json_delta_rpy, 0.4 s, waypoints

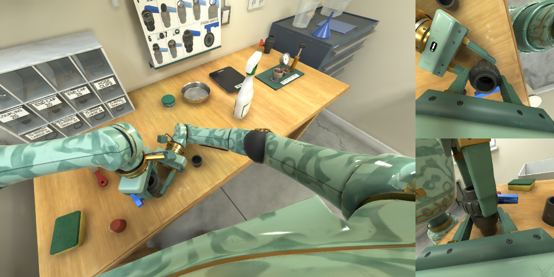R 332 94 44, -76 63 -15, 64 77 -1, 53. L 328 96 85, 0 0 -100, -95 30 0, 64. Base. Head -17 54. Camera 129 -21 533, 56 -17 -81, -30 -96 0

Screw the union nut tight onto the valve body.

{"right": {"position": {"x": -0.6, "y": -0.2, "z": -0.5}, "rotation": {"roll": 0.1, "pitch": -0.3, "yaw": 0.2}, "grip": 0.36}, "left": {"position": {"x": 0.0, "y": 0.2, "z": 0.3}, "rotation": {"roll": -0.1, "pitch": -0.3, "yaw": -52.9}, "grip": 0.56}}
